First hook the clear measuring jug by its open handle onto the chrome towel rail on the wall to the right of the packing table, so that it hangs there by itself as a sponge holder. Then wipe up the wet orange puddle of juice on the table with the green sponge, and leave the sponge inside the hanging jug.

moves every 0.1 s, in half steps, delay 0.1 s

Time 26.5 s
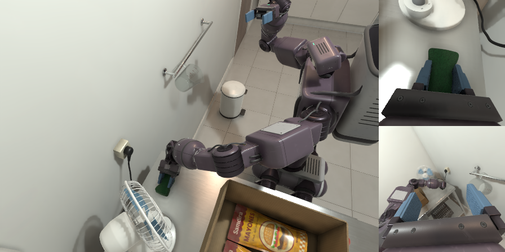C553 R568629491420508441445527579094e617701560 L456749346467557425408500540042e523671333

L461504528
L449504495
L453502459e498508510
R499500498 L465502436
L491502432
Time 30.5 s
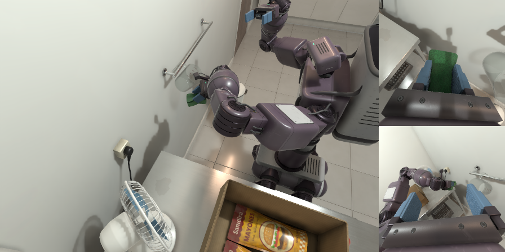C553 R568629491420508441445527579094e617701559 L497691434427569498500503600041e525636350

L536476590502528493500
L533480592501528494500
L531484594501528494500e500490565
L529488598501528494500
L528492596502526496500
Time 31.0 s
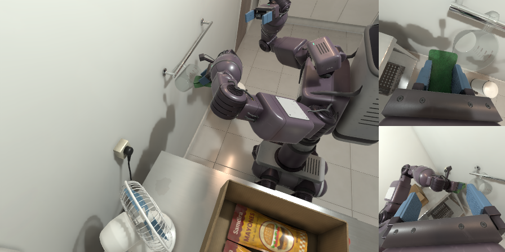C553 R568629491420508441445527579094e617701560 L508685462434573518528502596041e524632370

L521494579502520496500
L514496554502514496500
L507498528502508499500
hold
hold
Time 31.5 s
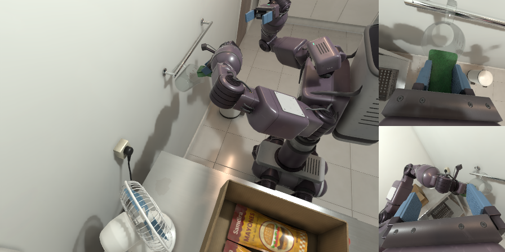C553 R568629491420508441445527579094e617701560 L511684475438574526539500592041e524634379

hold
L500500500
L498500501502500499500
L493508504498500494500
L482516507495502488500
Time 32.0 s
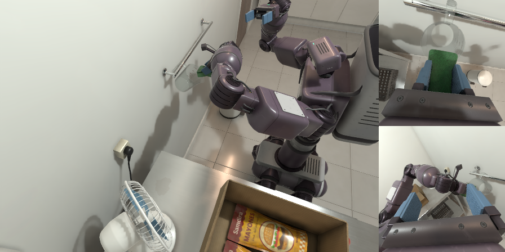C553 R568629491420508441445527579094e617701560 L511684475439575527539499592041e524634379

L471526512493502482500
L463532515491502479500
L463534518489502478500
L464532517492500478500
L469528513494500484500
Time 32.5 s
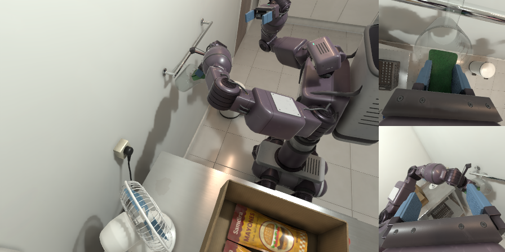C553 R568629491420508441445527579094e617701560 L502692479454586521540500591041e522640382

L472526510495500491500
L478524511498500494500e500512518
L479524509
L479522509499500498500
L479524509
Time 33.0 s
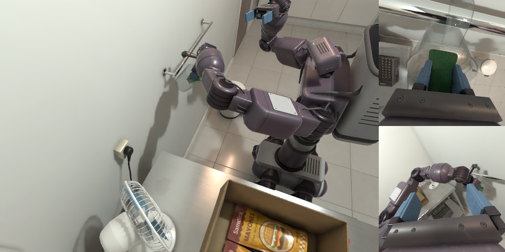C553 R568629491420508441445527579094e618701560 L495699482461590518540500592041e521646388

L482518507
L488512505500500500528
L494506502
hold
hold
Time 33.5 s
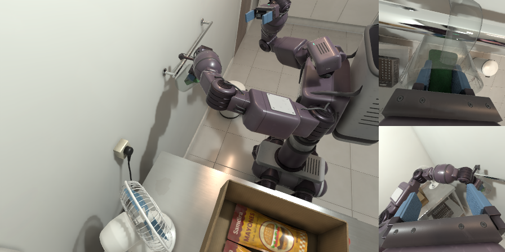C553 R568629491420508441445527579094e617701560 L492702483461590517540500592043e521648390

hold
hold
hold
hold
hold
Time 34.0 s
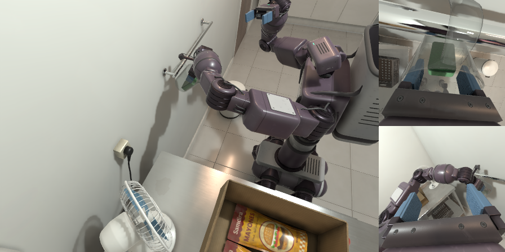C553 R568629491420508441445527579094e617701559 L492702483461590517540500592069e521649390

L507490496
L515480493
L524466491
L531460487500500500503
L537456485503502503500
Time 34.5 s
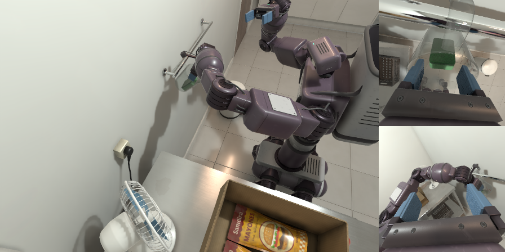C553 R568629491420508441445527579094e617701559 L496697482461590517540500592069e521646388

L541456481505504509511
L549456477510504518500e509456464
L556458477512506527509e511456463
L560458476514508530500e511462463
L558460475514508530505
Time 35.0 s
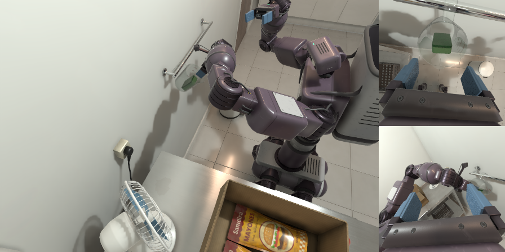C553 R568629491420508441445527579094e617701560 L511684475446579528545499589089e524634377

L547468479512506524500
L534476485510504518500
L518488493505502509500
L504496499500500503500
hold
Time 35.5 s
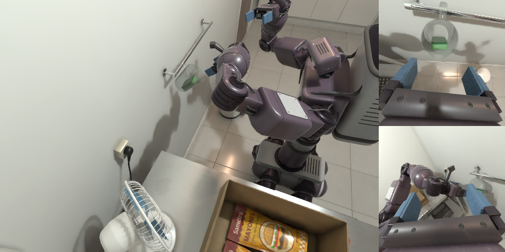C553 R568629491420508441445527579094e617701560 L519678472436569536548499588094e525630373

hold
hold
hold
hold
hold
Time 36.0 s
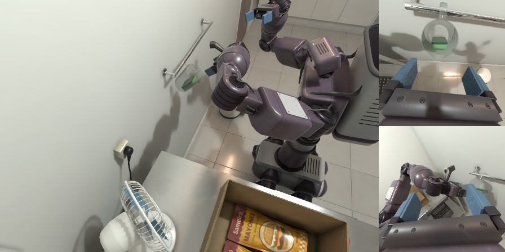C553 R568629491420508441445527579094e617701560 L519678472436569535548500588094e525630373

hold
hold
hold
hold
hold
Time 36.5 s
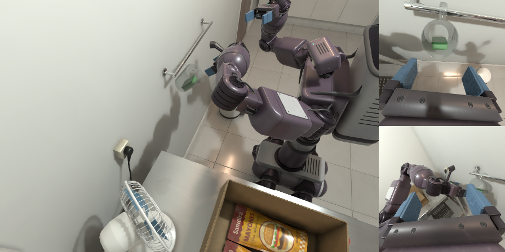C553 R568629491420508441445527579094e617701560 L519678472436569535548500588094e525630373

hold
hold
hold
hold
hold
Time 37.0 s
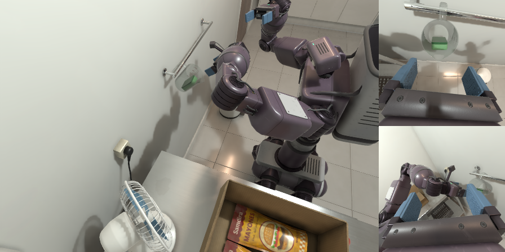C553 R568629491420508441445527579094e617701560 L519678472436569535548500588094e525630373

done
